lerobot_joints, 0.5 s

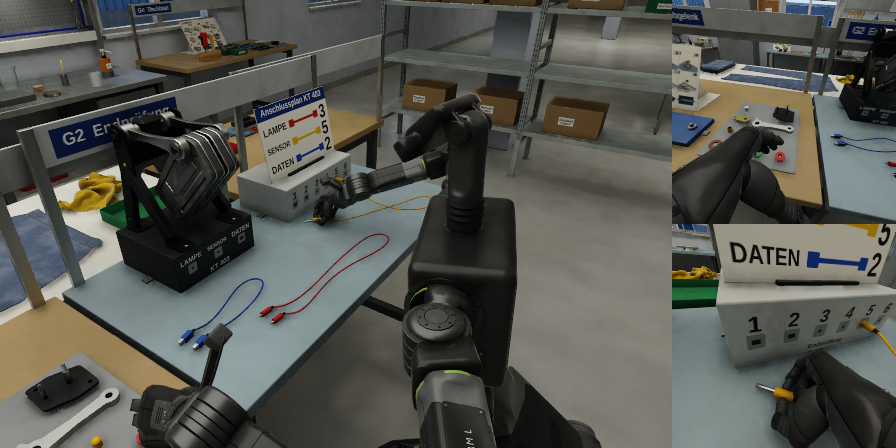R joints 77 88 -90 108 -140 45 -70, 491 -490 -4, 41 28 -87, 57 -82 0, 2, tips 18 33 106, 19 57 107, 6 44 71, -10 40 63, -21 39 57. L joints 89 107 -75 121 -66 48 -147, 379 370 171, 11 -63 -76, -98 -17 0, 96, tips 15 12 123, 21 -106 124, 4 -106 125, -13 -107 122, -28 -104 102. Torso joints 239. Base. Camera 20 753 757, 27 -82 -50, -95 -31 0
{"right_j1.pos": 77.5, "right_j2.pos": 88.2, "right_j3.pos": -90.0, "right_j4.pos": 107.9, "right_j5.pos": -139.6, "right_j6.pos": 45.1, "right_j7.pos": -69.9, "right_grip.pos": 2, "right_thumb_x.pos": 18.2, "right_thumb_y.pos": 33.2, "right_thumb_z.pos": 105.6, "right_index_x.pos": 18.8, "right_index_y.pos": 56.7, "right_index_z.pos": 106.9, "right_middle_x.pos": 6.4, "right_middle_y.pos": 43.6, "right_middle_z.pos": 71.0, "right_ring_x.pos": -9.7, "right_ring_y.pos": 40.4, "right_ring_z.pos": 63.3, "right_little_x.pos": -21.1, "right_little_y.pos": 39.1, "right_little_z.pos": 57.4, "left_j1.pos": 89.5, "left_j2.pos": 107.3, "left_j3.pos": -74.7, "left_j4.pos": 121.0, "left_j5.pos": -66.1, "left_j6.pos": 47.7, "left_j7.pos": -147.5, "left_grip.pos": 100, "left_thumb_x.pos": 15.1, "left_thumb_y.pos": 12.0, "left_thumb_z.pos": 123.1, "left_index_x.pos": 21.1, "left_index_y.pos": -105.7, "left_index_z.pos": 124.2, "left_middle_x.pos": 4.0, "left_middle_y.pos": -106.2, "left_middle_z.pos": 125.3, "left_ring_x.pos": -12.5, "left_ring_y.pos": -106.9, "left_ring_z.pos": 121.5, "left_little_x.pos": -28.2, "left_little_y.pos": -104.4, "left_little_z.pos": 102.2, "t1.pos": 239.3, "forward.pos": 0.0, "left.pos": 0.0, "turn_left.pos": 0.0}

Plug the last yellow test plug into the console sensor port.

{"right_j1.pos": 77.5, "right_j2.pos": 88.2, "right_j3.pos": -90.1, "right_j4.pos": 107.9, "right_j5.pos": -139.6, "right_j6.pos": 45.0, "right_j7.pos": -69.9, "right_grip.pos": 0, "right_thumb_x.pos": 18.2, "right_thumb_y.pos": 36.2, "right_thumb_z.pos": 104.6, "right_index_x.pos": 19.8, "right_index_y.pos": 52.7, "right_index_z.pos": 105.9, "right_middle_x.pos": 6.5, "right_middle_y.pos": 43.7, "right_middle_z.pos": 65.7, "right_ring_x.pos": -9.6, "right_ring_y.pos": 40.3, "right_ring_z.pos": 58.1, "right_little_x.pos": -20.6, "right_little_y.pos": 39.7, "right_little_z.pos": 53.3, "left_j1.pos": 89.5, "left_j2.pos": 107.2, "left_j3.pos": -74.7, "left_j4.pos": 121.0, "left_j5.pos": -66.1, "left_j6.pos": 47.7, "left_j7.pos": -147.4, "left_grip.pos": 100, "left_thumb_x.pos": 15.0, "left_thumb_y.pos": 12.0, "left_thumb_z.pos": 123.1, "left_index_x.pos": 21.1, "left_index_y.pos": -105.6, "left_index_z.pos": 124.2, "left_middle_x.pos": 3.9, "left_middle_y.pos": -106.2, "left_middle_z.pos": 125.3, "left_ring_x.pos": -12.6, "left_ring_y.pos": -106.9, "left_ring_z.pos": 121.5, "left_little_x.pos": -28.2, "left_little_y.pos": -104.4, "left_little_z.pos": 102.2, "t1.pos": 239.4, "forward.pos": 0.0, "left.pos": 0.0, "turn_left.pos": 0.0}
